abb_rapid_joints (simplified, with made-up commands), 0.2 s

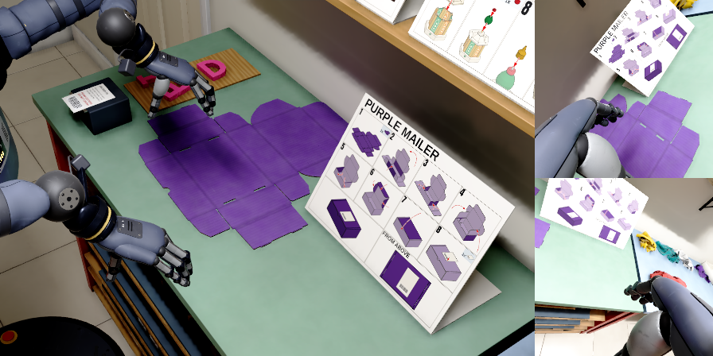R joints 18 123 -12 134 93 -45 45, 404 -345 269, 0 0 -100, 100 0 0, 96, tips 15 -12 123, 21 106 124, 4 106 125, -13 107 122, -28 104 102. L joints 100 36 -80 123 69 -97 84, 472 81 272, 0 0 -100, -100 0 0, 96, tips 15 12 123, 21 -106 124, 4 -106 125, -13 -107 122, -28 -104 102. Torso joints 682. Base. Camera 506 -1158 1182, 9 74 -67, 99 -12 -1
T_ROB_R: MoveAbsJ [18.2,123.1,-11.8,134.5,92.8,-45.4,45.5], v10, fine, tool0;
T_ROB_R: g_MoveTo 96.0;
T_ROB_R: Set_thumb [14.9,-12.0,123.1];
T_ROB_R: Set_index [21.1,105.6,124.2];
T_ROB_R: Set_middle [3.9,106.3,125.3];
T_ROB_R: Set_ring [-12.5,106.7,121.6];
T_ROB_R: Set_little [-28.2,104.4,102.2];
T_ROB_L: MoveAbsJ [100.1,35.7,-79.9,123.2,68.5,-96.6,84.4], v10, fine, tool0;
T_ROB_L: g_MoveTo 96.0;
T_ROB_L: Set_thumb [15.1,12.0,123.1];
T_ROB_L: Set_index [21.1,-105.7,124.2];
T_ROB_L: Set_middle [4.0,-106.2,125.3];
T_ROB_L: Set_ring [-12.5,-106.9,121.6];
T_ROB_L: Set_little [-28.1,-104.4,102.2];
Set_torso [681.9];
Set_base [0.0,0.0,0.0];

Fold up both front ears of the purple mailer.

T_ROB_R: MoveAbsJ [18.3,123.0,-12.1,134.5,92.7,-45.3,45.4], v300, fine, tool0;
T_ROB_L: MoveAbsJ [100.1,35.5,-79.9,123.1,68.5,-96.6,84.4], v300, fine, tool0;
Set_base [0.3,0.0,6.3];
